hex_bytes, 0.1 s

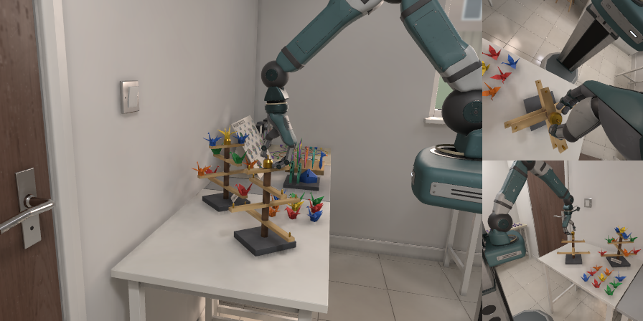R 93 239 1038, -44 85 28, 74 52 -43, 32, tips 15 23 124, 23 70 126, 6 70 125. Base. Camera 506, 1 23 97, 100 -3 0

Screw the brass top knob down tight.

800800800800800800C8A800800800800800800800800800800800800
